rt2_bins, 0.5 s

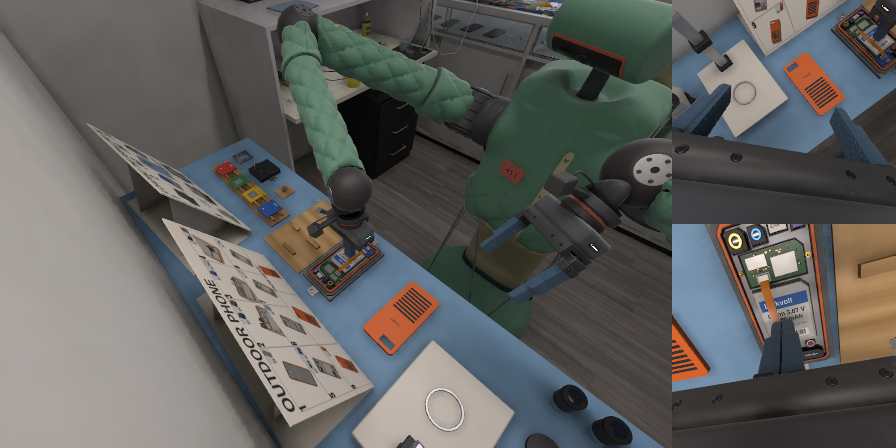R 623 -175 873, 0 0 -100, 2 -100 0, 0. L 553 114 1067, 62 -27 -73, -65 -70 -29, 110. Base. Camera 914 156 1483, -40 -52 -75, -77 64 -4

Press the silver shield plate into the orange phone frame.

0 117 94 135 128 128 77 234 128 128 128 128 128 128 0 128 128 128
